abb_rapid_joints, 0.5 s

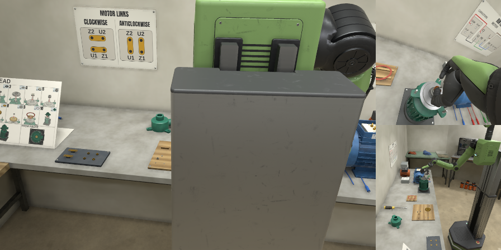R joints 24 16 85 -71 30, 622 -309 227, 9 4 -99, 87 -50 6, 17, tips 17 24 107, 17 69 108, 6 44 74, -10 40 66. Torso joints 923. Base. Camera -520 86 767, 89 2 -46, 3 -100 2
MoveAbsJ [23.7,15.9,84.8,-70.8,29.8], vmax, fine, tool0;
g_MoveTo 17.4;
Set_thumb [16.5,24.3,106.5];
Set_index [16.9,69.4,107.7];
Set_middle [6.5,43.8,74.2];
Set_ring [-10.0,40.3,65.6];
Set_torso [923.1];
Set_base [0.0,0.0,0.0];

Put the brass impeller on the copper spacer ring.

MoveAbsJ [15.0,12.1,92.9,-55.7,43.5], vmax, fine, tool0;
g_MoveTo 17.0;
Set_thumb [16.2,24.5,106.6];
Set_index [17.1,69.8,107.6];
Set_middle [6.5,43.8,74.3];
Set_ring [-10.2,40.3,65.0];
